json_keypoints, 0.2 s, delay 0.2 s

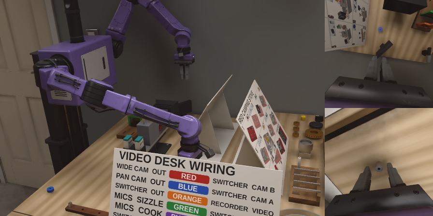R 638 -233 44, 0 0 -100, -18 -98 0, 44. L 430 340 252, 0 0 -100, -100 1 0, 13. Base. Camera 987 -1229 755, -38 85 -37, 92 38 -8
{"right": {"points": [638.4, -232.7, 163.5, 643.6, -201.6, 43.4, 632.0, -264.8, 43.7]}, "left": {"points": [430.1, 340.3, 372.2, 413.9, 340.5, 252.2, 446.6, 340.0, 252.2]}, "base": [0.0, 0.0, 0.000]}

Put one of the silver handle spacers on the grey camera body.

{"right": {"points": [637.9, -232.5, 151.6, 643.5, -201.3, 31.5, 631.9, -264.5, 31.8]}, "left": {"points": [429.9, 340.4, 372.2, 413.7, 340.6, 252.2, 446.4, 340.2, 252.2]}}
